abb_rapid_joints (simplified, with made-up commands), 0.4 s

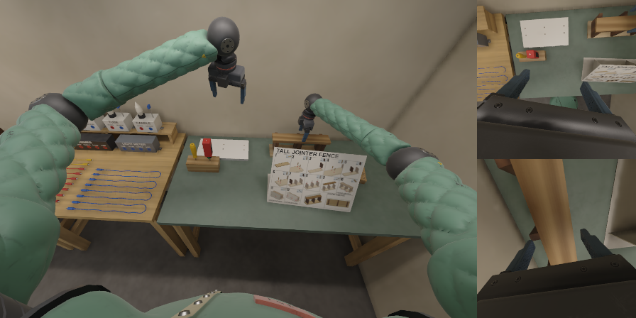R joints 64 31 -68 58 67 -84 113, 993 -318 174, 0 1 -100, -100 -1 0, 90. L joints 79 35 -68 111 -108 103 53, 769 83 522, 26 0 -97, -26 -96 -7, 100. Torso joints 903. Base. Camera 149 4 860, 67 5 -74, 7 -100 0
T_ROB_R: MoveAbsJ [64.2,30.6,-68.2,57.6,67.2,-83.8,113.4], v10, fine, tool0;
T_ROB_R: g_MoveTo 89.7;
T_ROB_L: MoveAbsJ [79.2,35.4,-67.8,110.8,-108.2,102.9,53.4], v10, fine, tool0;
T_ROB_L: g_MoveTo 99.7;
Set_torso [902.6];
Set_base [0.0,0.0,0.0];

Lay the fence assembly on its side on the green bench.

T_ROB_R: MoveAbsJ [63.5,29.3,-68.4,55.3,66.4,-83.0,112.7], v60, fine, tool0;
